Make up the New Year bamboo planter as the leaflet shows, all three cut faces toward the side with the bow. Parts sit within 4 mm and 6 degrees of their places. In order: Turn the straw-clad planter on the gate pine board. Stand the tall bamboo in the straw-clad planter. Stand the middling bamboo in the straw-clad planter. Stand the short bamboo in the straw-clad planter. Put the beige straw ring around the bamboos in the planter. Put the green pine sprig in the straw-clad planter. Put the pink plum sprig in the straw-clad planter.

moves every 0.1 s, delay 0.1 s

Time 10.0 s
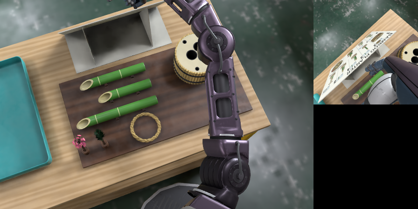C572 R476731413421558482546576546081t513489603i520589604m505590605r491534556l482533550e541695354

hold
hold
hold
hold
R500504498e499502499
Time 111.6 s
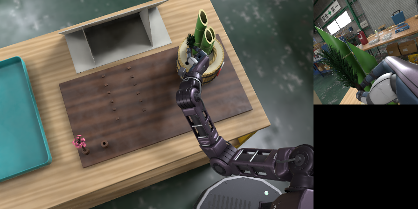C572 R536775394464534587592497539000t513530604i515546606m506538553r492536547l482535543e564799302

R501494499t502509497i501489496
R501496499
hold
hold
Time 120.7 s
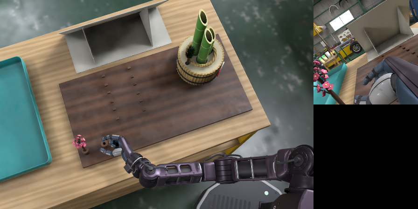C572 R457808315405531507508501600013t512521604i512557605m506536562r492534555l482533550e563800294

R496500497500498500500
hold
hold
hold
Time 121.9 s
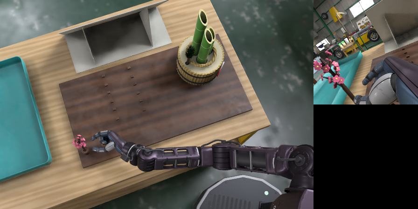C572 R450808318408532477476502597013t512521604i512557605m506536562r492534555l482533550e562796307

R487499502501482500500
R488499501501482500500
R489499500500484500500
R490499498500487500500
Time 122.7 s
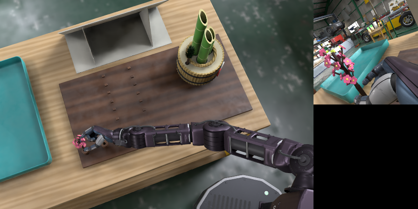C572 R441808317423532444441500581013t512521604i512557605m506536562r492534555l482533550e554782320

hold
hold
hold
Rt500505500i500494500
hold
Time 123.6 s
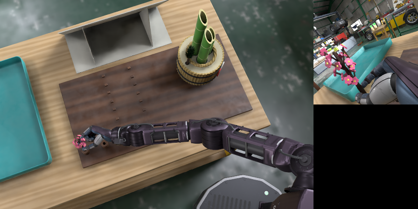C572 R441808316424531443440501580003t513527604i513550606m506536562r492534555l482533550e553780320

Rt500504500i501494499
Rt500502499i500496498
Rt501507498i501492497m500500499r500500499l500500499
Rt501511496i501490496m500500497r500500497l501500498
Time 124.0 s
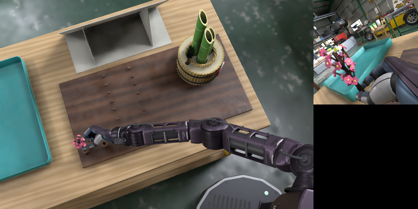C572 R441808316424531443440501580001t513528605i514546606m506536562r492534555l482533550e553780320

hold
Rt501511496i502490496m500500497l501501498
Rm500500497r500500498l501500498
Rt501510497r500500498
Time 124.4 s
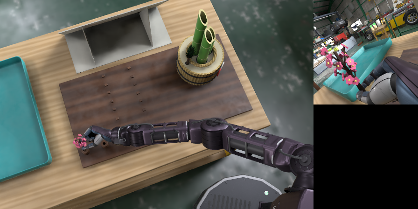C572 R441808316424531443440501580000t513530604i514546605m506536558r492534552l483533548e553780320

Rt501508498i501491497m500500497r500500498l500500498
Rt501505499i501494498r500500498l500500498
Rt501504499i501496499m500501498r500501498
Rm500501500l500501499
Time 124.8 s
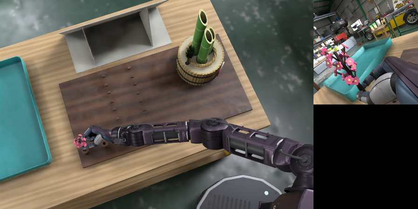C572 R441808316424531443440501580000t513529604i514546605m506536555r492534550l483533546e553780320

Ri500495499r499501500
Ri500495498m500500502l500501501
hold
hold
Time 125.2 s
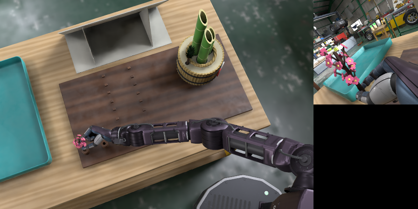C572 R441808316424531443440501580000t513529604i514546606m506537556r491535550l482534545e553780320

hold
hold
hold
hold
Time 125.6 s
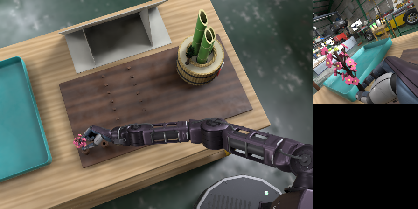C572 R441808316424531443440501580000t513529604i514546605m506537557r491535550l482534546e553780320

hold
Ri501496499
Rt500502500i500498500
Rt500499500i500501500
Rt500497500i500502500
Rt500496500i499504500
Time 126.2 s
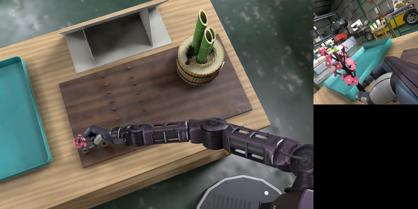C572 R441808316424531443440501580002t513527605i514547606m506537557r491535550l482534546e553780320

Ri499504500
Rt500499500i499504500m500500502r500500501l500500501
Rm500499503r500499503l500499502
Ri500502500m500499503r500498503l500499503
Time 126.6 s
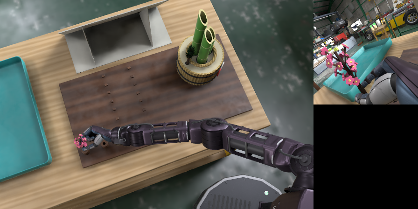C572 R441808316424531443440501580007t513525605i513552606m506537558r491535551l482534547e553780320

Rm499499503r500499503
Rm499500502
R501499499r500500502l501500501
R502499500m500500501
Rm500500501
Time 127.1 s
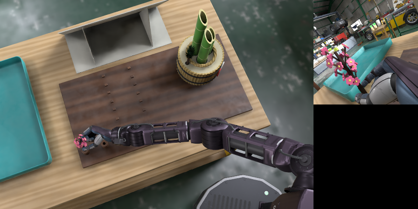C572 R441808317424531443440501580007t513525604i513553606m505536562r491533555l482533549e553781320

Rl500500501
R501499499
Rt500505500i501494500
hold
Rt500505500i501493500
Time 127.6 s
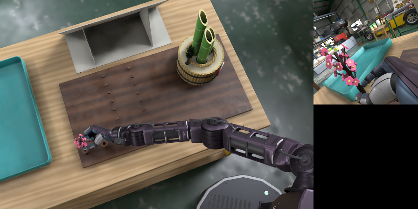C572 R441808317424531443440501580002t513528605i514549606m505536562r491533555l482533550e553781321

Rt500505500i500493499
Rt500503499i500496498
Rt501507497i501492496m500500499r500501499l500500499
Rt501511495i502489495m500500497r500500497l501500498
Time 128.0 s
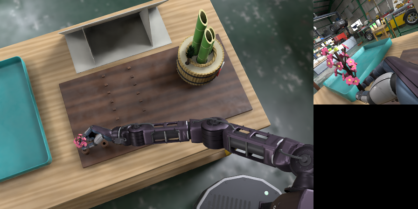C572 R441808317424531443440501580000t513529605i514547605m505536562r491533555l482533550e553781321

Rt501511496i502490496
Rm500500497r500500498l501500498
Rm500500497r500500498l501500498
Rr500500498
hold
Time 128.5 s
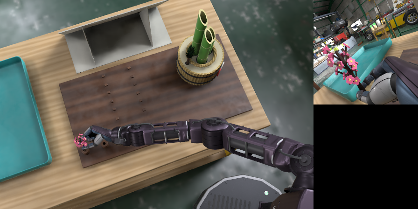C572 R441808317424531443440501580000t513530604i514546605m505537557r492533551l483533547e553781321

Rm500500497r500500498l500500498
Rt501508497i501492497m500500498
Rt500503499i500497499m500500499r500500499l500500499
Rt500499500i500501500m500500502r500500501l500500501
Rt500497500i500503500
Rt500497500i500504500
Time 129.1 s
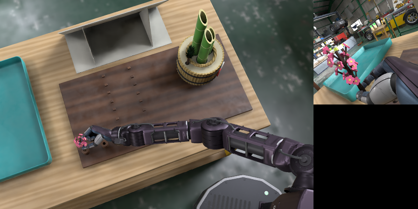C572 R441808317424531443440501580001t513529604i514547605m505537557r492533550l482533546e553781321

hold
Ri499503500m500500501r500500501l501500501
Ri499502500m500500502r500500502l500500501
Ri499502500m500499503r500501503l500500501
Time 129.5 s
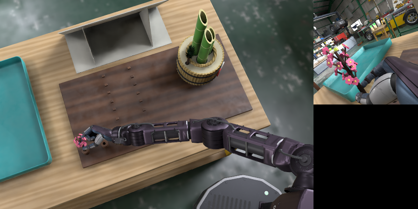C572 R441808317424531443440501580005t513526604i513551605m505537559r492533552l482533547e554781321

R501499499r500501503l500500501
R502499500t500502500i500497500m500500503r500500503l500500503
Rt500504500i500496500r500500502
hold
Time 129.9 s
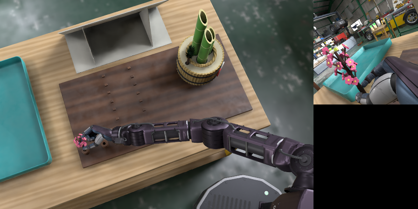C572 R441808317424531443441501580003t513528604i513550605m505536562r492534555l482533550e554781321

Rt500503500i501495500
hold
Rt500503499i501496498r500500499
Rt501508497i501493496m500500498r500500498l501500498
